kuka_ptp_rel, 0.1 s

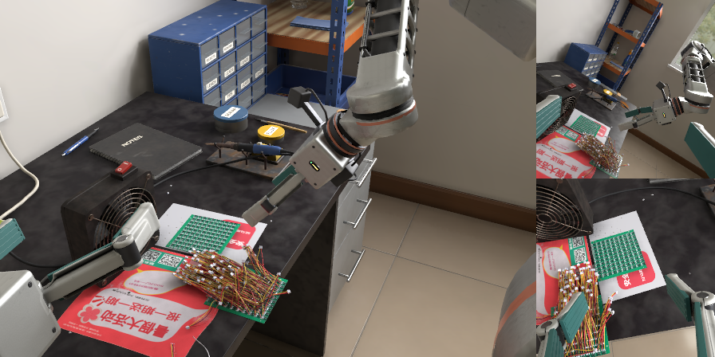R joints 123 23 -118 133 -155 93 90, 543 -112 112, 64 -1 -77, 0 -100 1, 99. L joints 41 59 -13 105 -62 74 -64, 564 255 307, 20 -98 -7, -94 -21 28, 144. Torso joints 192. Camera 220 562 629, 36 -76 -54, -90 -43 1

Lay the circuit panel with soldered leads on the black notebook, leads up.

R: PTP_REL {A1 -1.17, A2 -3.85, A3 0.28, A4 -0.07, A5 -1.29, A6 2.26, A7 1.96}
R: GRIP(110.5)
